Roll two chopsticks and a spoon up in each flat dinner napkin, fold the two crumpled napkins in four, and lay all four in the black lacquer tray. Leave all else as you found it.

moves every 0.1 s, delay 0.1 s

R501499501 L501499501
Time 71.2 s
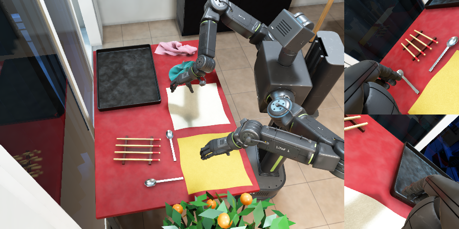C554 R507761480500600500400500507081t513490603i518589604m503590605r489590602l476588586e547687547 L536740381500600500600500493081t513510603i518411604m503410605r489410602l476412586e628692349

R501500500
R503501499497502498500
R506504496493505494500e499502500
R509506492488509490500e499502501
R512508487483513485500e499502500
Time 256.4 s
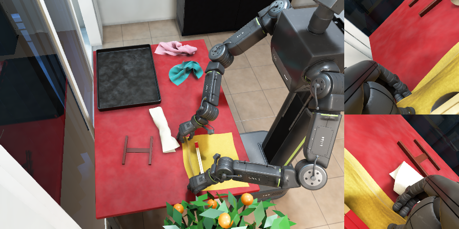C554 R511786424500600500403500476015t513523604i520551605m505551605r491534555l482533550e553724502 L520786365499600500599500516007t513474605i520455606m505453606r492466555l482467550e615726354

Ri500495500m500496500 Lt500494500i500507498m500506500
Rt500505500i500495500m500496500 Lt500494499m500506499
Rt500505500i500495500m500496500 Lt500493500m500506500
Rt500505500i500495500m500495500 Lt500493498i498503499m500502499
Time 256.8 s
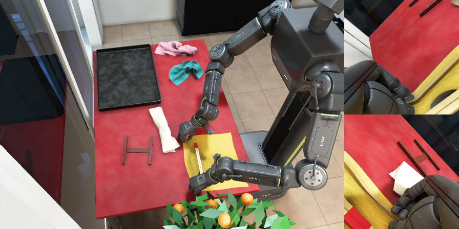C554 R511786424500600500403500476005t513528605i520545605m505546605r491534555l482533550e553724502 L520786365500600500599500516000t513471606i521459605m506459606r492466555l482467550e615726354

Rt500505500i500495499m500495500 Lt500488497i497505498m499504498r500500499l500500499
Rt500506500i500494499m500495500 Lt501483494i497508497m499507496r500500497l501500498
Rt500507500m500495500
Rt500507498i498497499m500498499 Ll501500498
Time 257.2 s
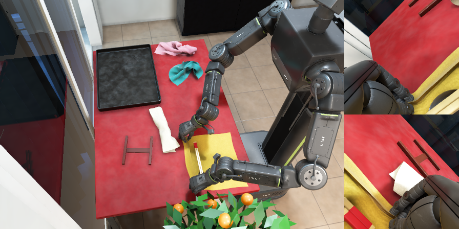C554 R511785424500600500403500476000t513529606i521542605m506541606r491534555l482533550e553724502 L520786365500600500599500516000t513470605i521460605m507459606r492466553l482467548e615726354

Rt501513496i497494498m499494497r500500498l500500498 Lr500500498l501500498
Rt501517494i497492497m499493496 Lr500500498
Rr500500497 Lr500500498l500500498
Rl501500498 Lr500500498l500500498
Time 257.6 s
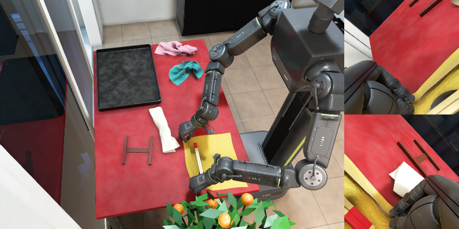C554 R511785424500600500403500476000t513530605i521540605m507541606r492534553l482533548e553724502 L520786365500600500599500516000t513470605i522460605m507459606r492467551l483467546e615726354

Rr500500498 Lr500500498
Rr500500498l501500498 Lr500499498l500499498
Rr500500498l500500498
Rr500500498
Rr500500498l500500498 Lr500499499l500499499
Rr500501498
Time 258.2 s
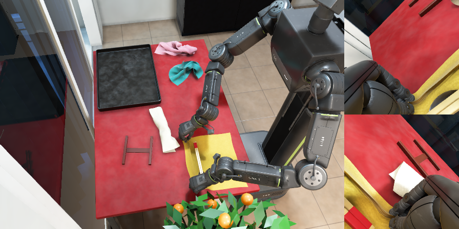C554 R511785424500600500403500476000t513530605i521540605m507541606r492534550l482533545e553724502 L520786365500600500599500516000t513470605i522460605m507459606r492466548l482466543e615726354

Rl500501498
Rr500501499 Lr499499499l500499500
Rr500501499
R501500501500500501500l500501499 L501500501499500501500
R502496501499500504500 L502496501499500504500
R503493502498501507500r500501499 L503493501499500506500r500499500
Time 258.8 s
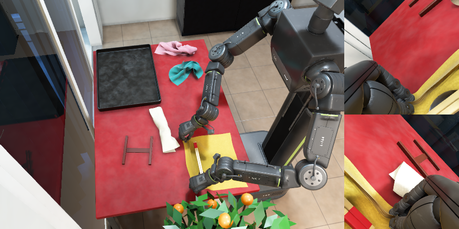C554 R511785424498600500403498476000t513531605i521540605m507541606r492535548l482535543e553724502 L520786365499600500599501516000t513469605i521461605m507460606r491464547l482465543e616727354

R505490502497501510500 L505490501498500509500
R506489503497501511500e501501507 L506488502498500511500
R507491502497501512500e502502506 L507489502498500512500
R507493502497502513500 L506491502498500513500
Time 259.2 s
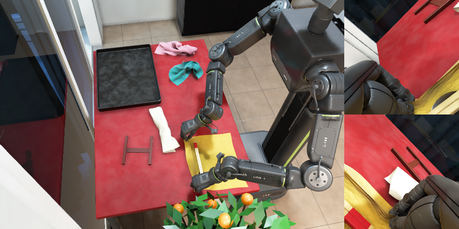C554 R512782424486599497404486478000t513531605i521540605m507541606r492536547l482535542e553725505 L521782366487599498598513516000t513469605i521461605m507460606r491464547l482465543e622727353

R507495502497502513500 L507494502498500513500
R508495502497502513500 L507495502497500514500
R508496503497501513500 L507496502497500514500
R509497503497501513500 L507497502497500514500
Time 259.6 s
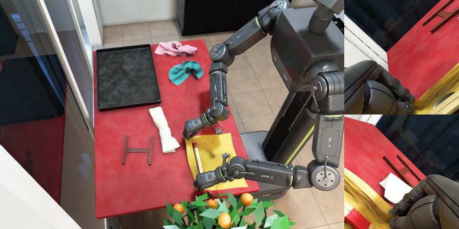C554 R514780425471596494406470481000t513531605i521540605m507541606r492536547l482535542e556727506 L523780366471596495594529515000t513469605i521461605m507460606r491464547l482465543e629729356

R509498503497501514500 L508497502498500514500
R509498502497502514500e513513500 L508498502498500514500
R510499502497502514500e518517500 L509499502498500514500
R510499502497502513500e522519500 L509500502497500514500
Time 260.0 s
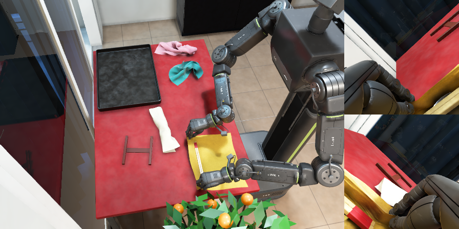C554 R516779425456589492412455483000t513531605i521540605m507541606r492536547l482535542e560731507 L525779366456590493588544514000t513469605i521461605m507460605r491464547l482465543e637734362

R510500502497502513500e523518500 L510500502497500514500
R510501503498502513500e522516499 L509500502497500513500
R509501503498502512500e519514498 L508500502498500512500
R507501502499502509500e514510498 L507500502498500509500
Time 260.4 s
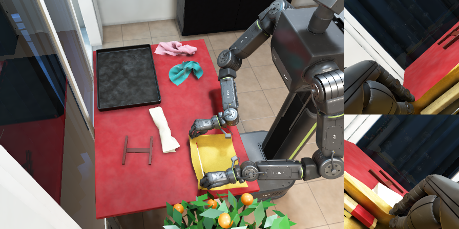C554 R519779426443581491420442487000t513531605i521540605m507541606r492536547l482535542e567737507 L527779366443581491580558513000t513469605i521461605m507460605r491464547l482465543e644740373

R504500501499501505500e508505498
hold
R501499501
hold
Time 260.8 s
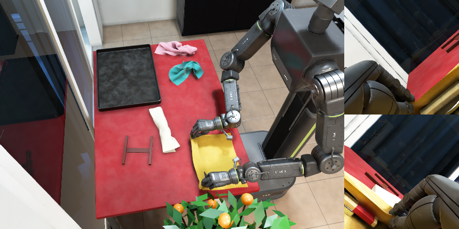C554 R520779426439579491422438488000t513531605i521540605m507541606r492536547l482535542e569738506 L528779367439579490578562512000t513469605i521461605m507460605r491464547l482465543e645742377

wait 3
R502500502 L502500501
R503502502e506504501 L503501501
R504503502e509506501 L504502501
R505503502e511507501 L505501501
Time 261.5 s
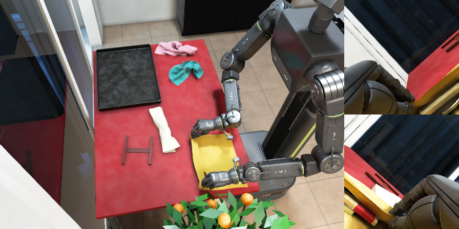C554 R521780426439579491422439488000t513531605i521540605m507541606r492536547l482535542e571740506 L529780367439579490578562512000t513469605i521461605m507460605r491464547l482465543e646742378

R505502502e510506501 L505501501
R505503502e510506501 L505501501
R504503502e510505501 L505502501
R504503502e509505501 L505502501
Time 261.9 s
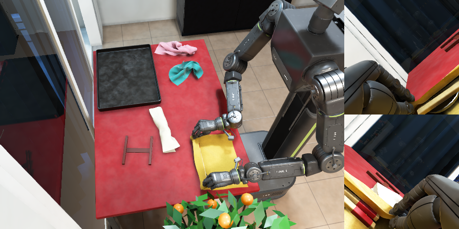C554 R522781426439579491422439488000t513531605i521540605m507541606r492536547l482535542e574742507 L530781367439579490578562512000t513469605i521461605m507460605r491464547l482465543e647742378

Re507503501
hold
hold
hold
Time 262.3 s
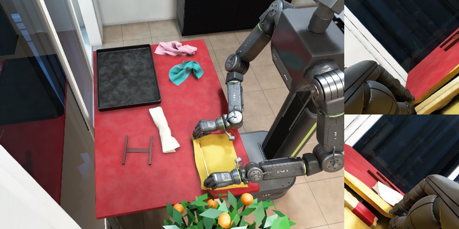C554 R523782426439579491422439488000t513531605i521540605m507541606r492536547l482535542e576742507 L531781367439579490578562512000t513469605i521461605m507460605r491464547l482465543e647742379

hold
Ri497495498 Li497506498
Rt500510496i498499499m499498498r500499501l500500501 Lt500490496i498501499m499501498r500501501l500500501
Rt500502498i500507501m500506499r500499503l500499502 Lt500498499i499494501m499494500r500501503l501502504
Rt500496499i501512501m499512500r500498507l501497505 Lt500504499i500489501m500488500r500501504
